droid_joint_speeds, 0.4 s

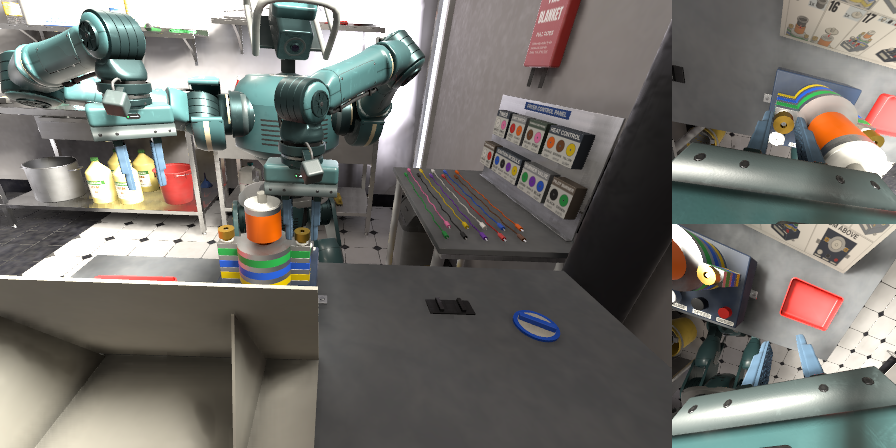R joints 126 67 -103 112 -69 103 29, 379 -308 1060, -1 0 -100, 29 -96 0, 34. L joints 120 -8 -123 63 -44 76 38, 495 -67 993, 0 0 -100, -29 -96 0, 31. Torso joints 342. Base. Camera 968 -172 1253, -84 30 -45, 31 95 5

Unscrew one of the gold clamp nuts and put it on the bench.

[0.00, 0.00, 0.00, 0.00, 0.00, 0.00, 0.00, 0.69, -0.02, 0.00, 0.00, -0.06, 0.00, 0.03, -0.04, 0.63, 0.000, 0.000, 0.000, 0.000]
